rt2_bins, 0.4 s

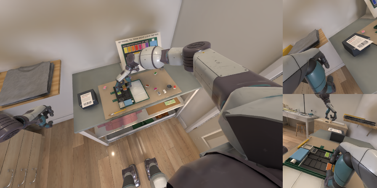R 646 -46 23, -32 1 -95, -2 100 2, 18, tips 24 31 133, 26 84 135, 9 55 79. L 483 441 112, -1 0 -100, -100 -8 1, 17, tips 24 -32 133, 26 -84 135, 8 -54 93. Camera 100 -22 732, 53 -17 -83, -31 -95 0

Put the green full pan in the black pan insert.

0 139 91 142 132 120 139 218 128 128 128 128 128 128 128 128 135 128 128 128 128 128 128 218 128 128 128 128 128 128 128 128 128
